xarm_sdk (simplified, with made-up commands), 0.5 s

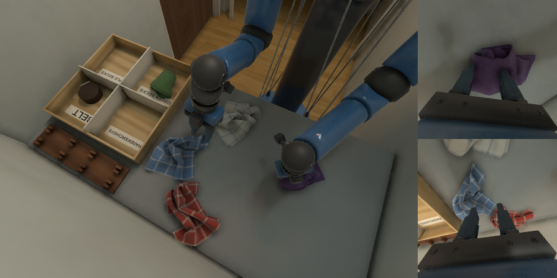R 442 -274 157, 24 -5 -97, 23 97 1, 39. L 426 30 26, -11 20 -97, -48 85 23, 52. Base. Camera 660 -139 731, -33 -17 -93, -36 93 -4
right.set_servo_cartesian([441.6, -273.8, 156.5, 179.6, 14.0, 166.4])
right.set_gripper_position(348)
left.set_servo_cartesian([426.2, 30.0, 26.4, 166.9, 0.0, -150.4])
left.set_gripper_position(470)
base.move(0.0, 0.0, 0.0)

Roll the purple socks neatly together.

right.set_servo_cartesian([441.8, -273.9, 156.5, 179.6, 14.0, 166.4])
left.set_servo_cartesian([422.6, 35.8, 25.8, 166.9, -0.1, -150.4])
left.set_gripper_position(380)
